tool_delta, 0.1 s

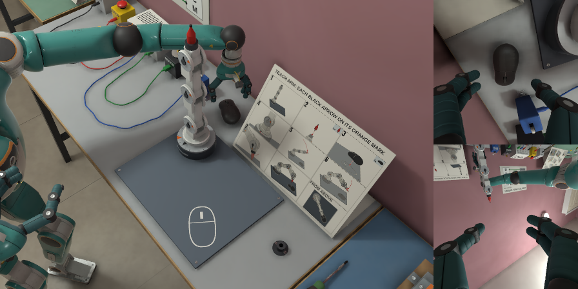R -335 692 436, 32 -3 95, -95 -7 32, 72, tips 0 -45 145, 12 44 146, -12 44 147. L 45 1035 993, -2 100 1, -96 -1 -28, 87, tips 0 53 146, 12 -52 147, -12 -52 147. Base. Camera 1123, 0 79 61, 100 0 0

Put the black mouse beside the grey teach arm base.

R500500500500500500501t500500500i500501500m500500500 L501498509501500501500t500500499i500500500m500500500 B500500500
